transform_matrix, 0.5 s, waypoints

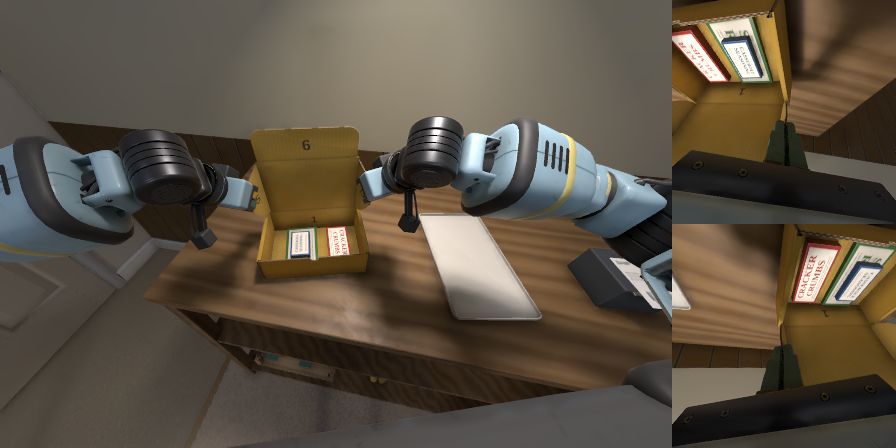R 581 -133 170, 61 17 -78, -30 95 -3, 3. L 587 134 165, 59 -20 -78, 34 94 2, 3. Base. Head -7 46. Camera 198 -10 481, 69 -8 -72, -12 -99 0
right matrix: -0.737 -0.300 0.606 0.581 -0.248 0.954 0.170 -0.133 -0.629 -0.025 -0.777 0.170; gripper: 0.003
left matrix: -0.734 0.340 0.587 0.587 0.277 0.940 -0.198 0.134 -0.620 0.017 -0.785 0.165; gripper: 0.003
base: 0.000 0.000 0.000
head: -0.119 0.800

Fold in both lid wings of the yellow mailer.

right matrix: -0.548 0.066 0.834 0.555 0.054 0.998 -0.043 -0.108 -0.835 0.021 -0.550 0.146; gripper: 0.005
left matrix: -0.567 -0.024 0.824 0.560 -0.034 0.999 0.006 0.111 -0.823 -0.024 -0.567 0.140; gripper: 0.005
